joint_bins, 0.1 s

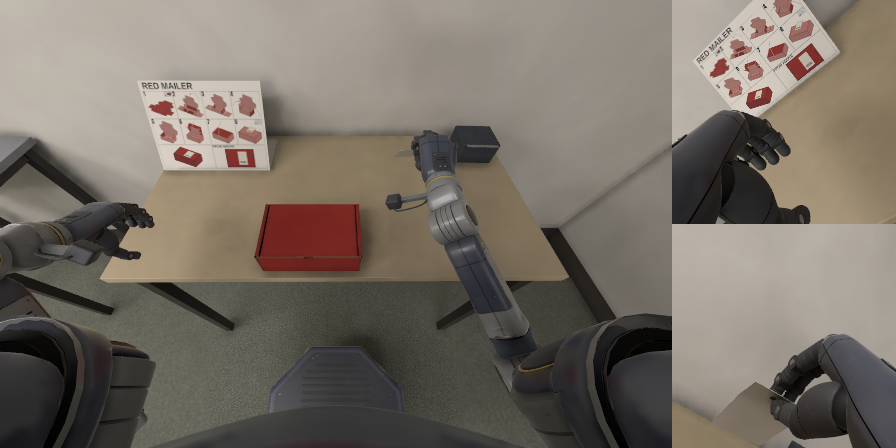R joints 64 28 -79 114 -23 -36 47, 586 -201 943, 82 -2 -57, 57 -1 82, 0, tips 15 43 123, 23 55 125, 6 56 124, -10 43 56, -22 42 51. L joints 94 35 -42 125 57 -100 -13, 359 402 903, 17 0 -99, -99 0 -17, 52, tips 15 -13 124, 21 -81 125, 4 -80 126, -13 -81 122, -27 -83 109. Torso joints 470. Base. Head 0 55. Camera 104 0 1320, 57 0 -82, 0 -100 0

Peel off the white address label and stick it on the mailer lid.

117 118 127 132 113 120 129 1 128 128 128 128 128 128 128 128 128 128 128 128 128 128 128 128 128 128 128 128 128 128 138 128 128 128 128 128 128 128 128 128 128 128 128 128 128 128 128 128 128 128 128 128
